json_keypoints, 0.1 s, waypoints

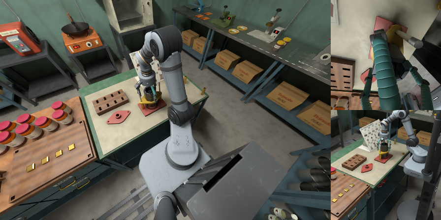R 509 -79 129, 1 1 -100, -51 -86 -1, 128. Base. Camera -1 129 746, 46 -31 -83, -56 -83 0
{"arm": {"points": [508.0, -79.8, 248.7, 546.3, -15.0, 129.5, 471.4, -142.7, 127.9]}, "base": [0.0, 0.0, 0.000]}

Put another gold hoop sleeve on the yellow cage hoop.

{"arm": {"points": [507.7, -80.2, 287.7, 545.5, -15.7, 168.2, 471.1, -143.7, 167.3]}, "base": [0.0, 0.2, 0.001]}
